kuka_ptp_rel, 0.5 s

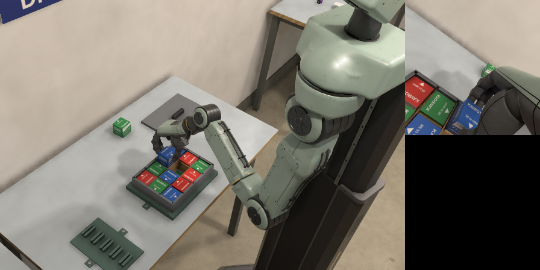R joints 94 2 112 15 -79 -18, 118 -488 85, 5 0 -100, 29 -96 1, 45, tips 20 22 149, 31 87 150, 8 87 150, -13 52 68. Torso joints 699. Base. Camera 755 363 1189, -50 -53 -69, -78 62 9

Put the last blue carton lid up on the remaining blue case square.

PTP_REL {A1 -1.25, A2 -0.56, A3 0.33, A4 -2.12, A5 0.82, A6 0.31}
GRIP(30.5)
SET_thumb({thumb_x -0.8, thumb_y -2.1, thumb_z 0.6})
SET_index({index_x 0.7, index_y 1.4, index_z -0.8})
SET_middle({middle_x 0.3, middle_y 1.5, middle_z 0.5})
